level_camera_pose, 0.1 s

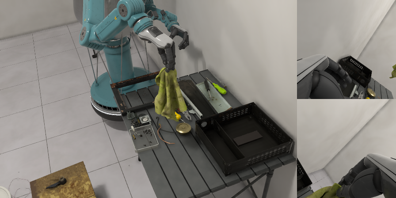R 15 520 814, 17 97 -20, 61 -26 -75, 0, tips 16 40 126, 22 53 126, 3 49 126. L 63 713 1303, -38 31 -87, -92 0 40, 32, tips 15 -23 124, 21 -70 126, 4 -70 125. Camera 906, -6 62 78, 100 10 0
R504630453517597480561474425000t500500500i500500500m500500500 L516678576462531413408500540032t500500500i500500500m500500500

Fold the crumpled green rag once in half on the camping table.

R504631455517597481562474426000t503539478i497473486m502486492 Lm500499500
